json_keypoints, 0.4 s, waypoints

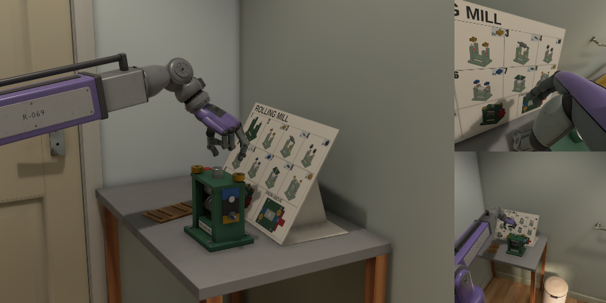R 714 98 178, 15 16 -98, 70 -71 -1, 55, tips 15 13 122, 23 83 123, 6 82 123, -8 31 78, -18 32 70. Base. Camera 169 -1271 555, 36 90 -25, 93 -37 -1
{"arm": {"points": [696.2, 78.2, 294.6, 688.0, 124.4, 177.9, 740.4, 70.8, 177.1], "thumb": [15.3, 12.6, 121.9], "index": [23.5, 82.7, 122.6], "middle": [5.9, 82.2, 122.8], "ring": [-8.5, 31.4, 78.2], "little": [-18.0, 32.1, 70.1]}, "base": [0.0, 0.0, 0.000]}

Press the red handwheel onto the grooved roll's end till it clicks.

{"arm": {"points": [701.4, 160.3, 269.8, 698.1, 218.2, 158.5, 758.7, 176.4, 159.3], "thumb": [14.5, 13.8, 121.9], "index": [23.5, 81.7, 122.6], "middle": [5.9, 81.2, 122.8], "ring": [-9.5, 31.4, 78.2], "little": [-18.0, 32.1, 71.1]}, "base": [-0.1, 0.1, 0.001]}
